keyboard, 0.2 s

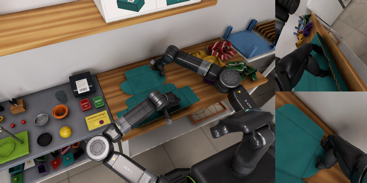R 140 829 753, 8 98 -15, -44 17 88, 28, tips 16 17 107, 16 77 107, 6 43 75, -10 40 66, -21 39 59. L 177 815 494, -9 96 27, -91 3 -41, 80, tips 14 1 124, 24 -95 125, 6 -94 125, -10 -40 65, -21 -39 58. Base. Camera 833, 1 81 59, 100 -1 0

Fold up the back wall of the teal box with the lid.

R> d7 r10 s13 x1 thumb -1 1 0 L> x2
